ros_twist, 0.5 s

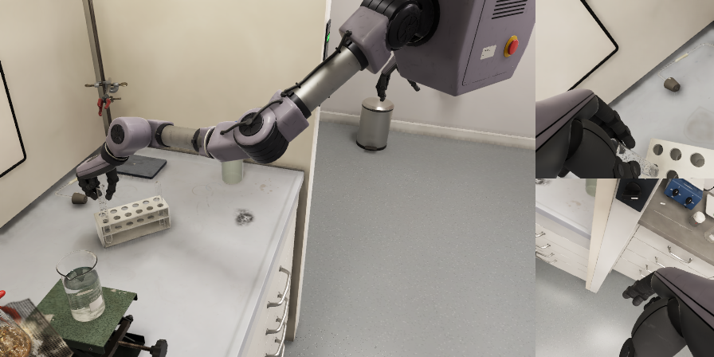R 319 -246 272, -42 -17 -89, 76 47 -45, 96, tips 15 -12 123, 26 105 124, 5 106 125, -16 106 122, -40 102 103. L 443 737 159, 0 4 -100, -77 -64 -3, 16, tips 15 -29 124, 21 -58 125, 5 -61 125, -12 -43 56, -28 -40 51. Base. Camera -573 983 822, 67 -52 -53, -59 -80 3

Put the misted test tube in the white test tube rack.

right_twist: {linear: {x: 0.000, y: 0.000, z: 0.000}, angular: {x: 0.00, y: 0.00, z: 0.00}}
right_gripper: {position: 0.096}
right_thumb: {thumb_x: 0.000, thumb_y: 0.000, thumb_z: 0.000}
right_index: {index_x: 0.000, index_y: 0.000, index_z: 0.000}
right_middle: {middle_x: 0.000, middle_y: 0.000, middle_z: 0.000}
right_ring: {ring_x: 0.000, ring_y: 0.000, ring_z: 0.000}
right_little: {little_x: 0.000, little_y: 0.000, little_z: 0.000}
left_twist: {linear: {x: 0.000, y: 0.000, z: 0.000}, angular: {x: 0.00, y: 0.00, z: 0.00}}
left_gripper: {position: 0.032}
left_thumb: {thumb_x: 0.000, thumb_y: 0.006, thumb_z: 0.000}
left_index: {index_x: 0.002, index_y: -0.018, index_z: 0.000}
left_middle: {middle_x: 0.000, middle_y: -0.016, middle_z: -0.002}
left_ring: {ring_x: 0.000, ring_y: 0.006, ring_z: 0.017}
left_little: {little_x: 0.000, little_y: 0.002, little_z: 0.012}
cmd_vel: {linear: {x: 0.000, y: 0.000}, angular: {z: 0.000}}
